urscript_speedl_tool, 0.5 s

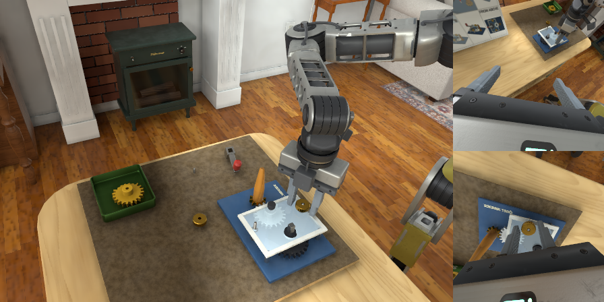R 172 532 483, 0 100 0, 84 0 -55, 36. L 455 345 250, -73 67 16, 25 4 97, 110. Base. Camera 601, 3 64 77, 100 -4 0

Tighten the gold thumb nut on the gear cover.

speedl(in_tool([0.000, 0.000, 0.000, 0.00, -0.02, -0.42]), a=5) # right
rq_move(171) # right
speedl(in_tool([0.000, 0.000, 0.000, 0.00, 0.00, 0.00]), a=5) # left
rq_move(0) # left
set_base([0.000, 0.000, 0.000])
